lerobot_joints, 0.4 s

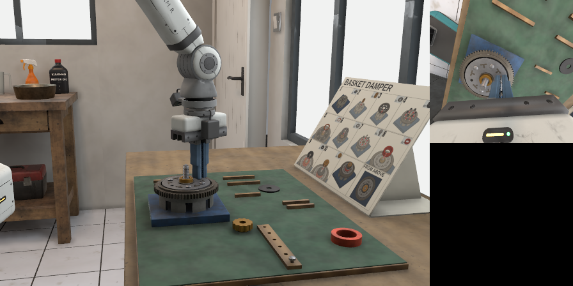R joints -32 37 105 0 37 -98, 508 277 911, 0 0 -100, 77 64 0, 4. Torso joints 540. Base. Camera 522 -593 1155, 2 98 -21, 100 -2 0
{"j1.pos": -31.7, "j2.pos": 37.3, "j3.pos": 105.3, "j4.pos": 0.2, "j5.pos": 37.3, "j6.pos": -98.3, "grip.pos": 3, "t1.pos": 539.7, "forward.pos": 0.0, "left.pos": 0.0, "turn_left.pos": 0.0}

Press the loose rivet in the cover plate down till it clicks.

{"j1.pos": -31.8, "j2.pos": 37.0, "j3.pos": 105.1, "j4.pos": -0.2, "j5.pos": 38.0, "j6.pos": -97.9, "grip.pos": 13, "t1.pos": 539.3, "forward.pos": 0.2, "left.pos": 0.0, "turn_left.pos": 0.0}
